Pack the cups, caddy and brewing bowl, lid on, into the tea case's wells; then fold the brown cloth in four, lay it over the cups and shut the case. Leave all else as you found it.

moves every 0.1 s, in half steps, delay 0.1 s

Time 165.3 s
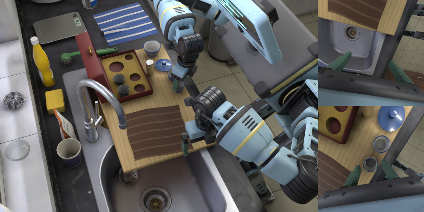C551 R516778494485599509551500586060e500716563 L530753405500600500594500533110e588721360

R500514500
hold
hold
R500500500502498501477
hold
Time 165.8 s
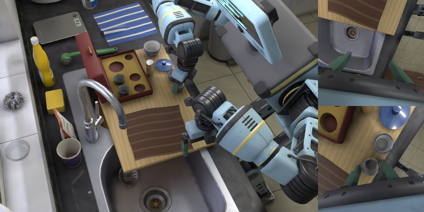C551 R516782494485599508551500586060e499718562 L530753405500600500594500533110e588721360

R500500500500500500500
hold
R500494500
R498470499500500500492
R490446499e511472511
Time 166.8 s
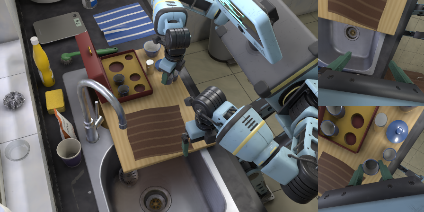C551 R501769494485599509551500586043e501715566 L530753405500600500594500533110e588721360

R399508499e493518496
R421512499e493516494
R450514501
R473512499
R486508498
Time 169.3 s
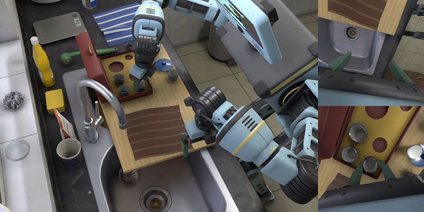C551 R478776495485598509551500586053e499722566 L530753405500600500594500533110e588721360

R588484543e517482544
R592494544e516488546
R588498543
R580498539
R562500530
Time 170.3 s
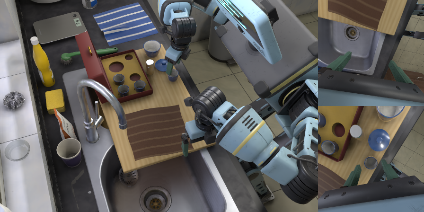C551 R511771510485599509551500586060e505716581 L530753405500600500594500533110e588721360

hold
R498522499
R498544499e493516496
R498546499e493516496
R499536498e495510496
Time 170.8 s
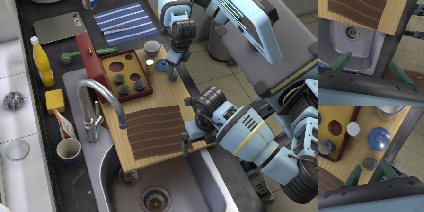C551 R511776510485599509551500586060e504718581 L530753405500600500594500533110e588721360

R501524498e495512496
R500514500e497510497
hold
R500502500
R500500500500500500477
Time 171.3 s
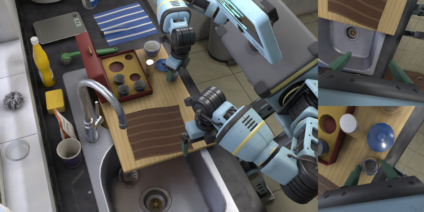C551 R511782510485599509551500586060e503721580 L530753405500600500594500533110e588721360

hold
hold
hold
R500496500
R500474500
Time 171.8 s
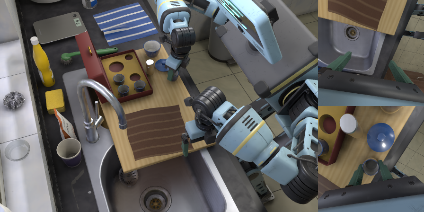C551 R511782510485599509551500586043e503721580 L530753405500600500594500533110e588721360

R498448499500500500492
R485426500
R465418501e517466507
R434442498
R409472498
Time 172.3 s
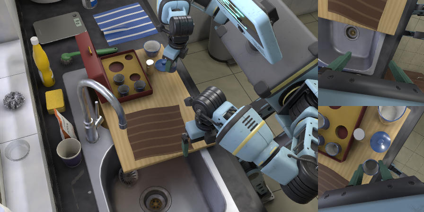C551 R507767510485599509551500586043e505715582 L530753405500600500594500533110e588721360

R395494496
R395502496e491512489
R405518497e491514489
R419530498e489520489
R444536499e490522493
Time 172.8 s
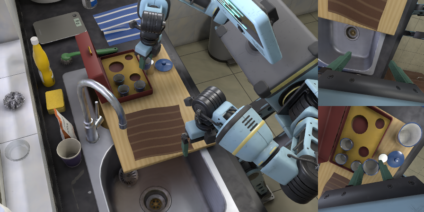C551 R481765509486599509551499586043e503718580 L530753405500600500594500533110e588721360

R468532497e493516496
R486524498
R492512500
R496506499
hold
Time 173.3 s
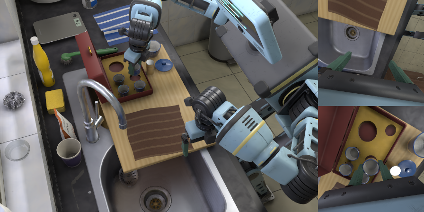C551 R472772509485598509551500586043e501722578 L530753405500600500594500533110e588721360

hold
hold
R501516498
R501534498
R501538498
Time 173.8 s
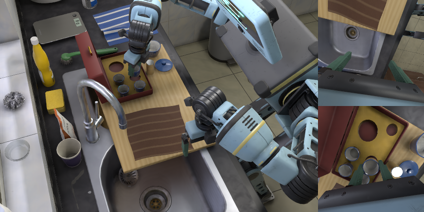C551 R472775509485598509551500586043e501722578 L530753405500600500594500533110e588721360

R500530500
R500520500
R500514500498500499510
R501512498500500500508
R501510498
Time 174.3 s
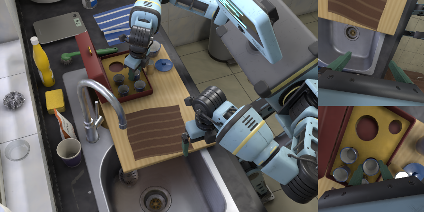C551 R472780509485598509551500586050e500726579 L530753406500600500594500533110e588721360

R500500500500500500500
R502494501
R500472500
R500448500500498500500
R507440504500490500500e510472507
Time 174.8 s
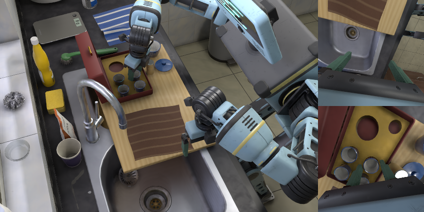C551 R472777509485598509551500586051e501725578 L530753405500600500594500533110e588721360

R516446509500482500500e513474514
R520466512501472498500e512484518
R517486513501466498500
R519496514500464500500
R522496512500462500500
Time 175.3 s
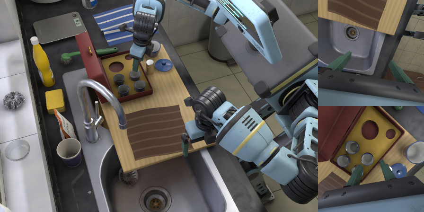C551 R476767511484598505530500595051e503720582 L530753405500600500594500533110e588721360

R523496513500462500500
R523498515500462500500
R521498514500462500500
R522496512501462498500
R523496513501464498500
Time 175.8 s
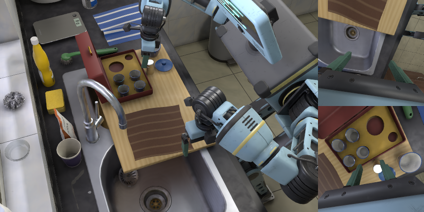C551 R482766515482598499495500600051e506723590 L530753405500600500594500533110e588721360

R521496514500464500500e514500525
R517498513500470500500
R514498508500478500500
R509500505500488500500
hold
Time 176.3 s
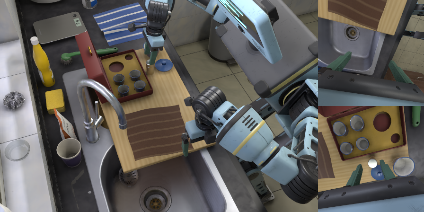C551 R487766518483598494468500595051e509724596 L530753405500600500594500533110e588721360

R500500500
hold
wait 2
R498522501
R495544505
R496550505
